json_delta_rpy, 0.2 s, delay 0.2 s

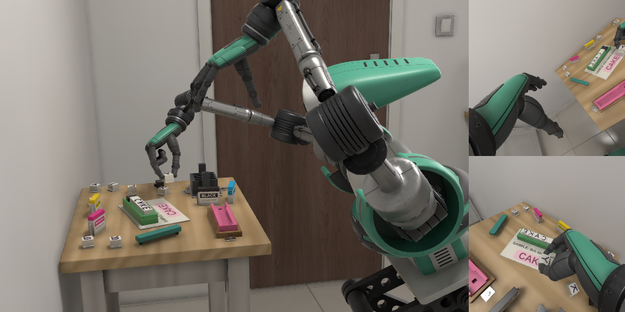R 620 -235 88, -17 40 -90, 92 39 0, 9, tips 15 30 124, 16 63 125, 7 45 63, -10 43 56, -22 42 51. L 469 90 316, 0 0 -100, -100 0 0, 96, tips 15 12 123, 21 -106 124, 4 -106 125, -13 -107 122, -28 -104 102. Camera 508 1273 501, -4 -97 -24, -100 5 -3

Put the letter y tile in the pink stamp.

{"right": {"position": {"x": -29.0, "y": 12.9, "z": -0.3}, "rotation": {"roll": -0.1, "pitch": 0.2, "yaw": 15.1}, "grip": 0.00}, "left": {"position": {"x": -0.1, "y": 0.0, "z": 0.0}}}
